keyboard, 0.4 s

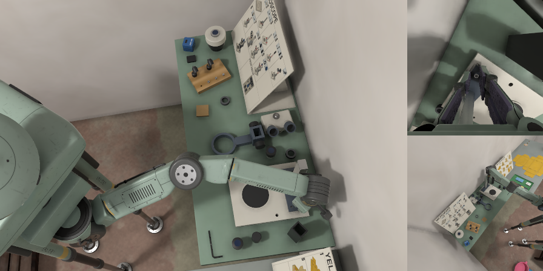R 213 1245 305, -1 100 10, -76 5 -65, 18. Base. Camera 1295, -9 90 42, 100 10 0

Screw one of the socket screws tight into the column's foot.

> x12
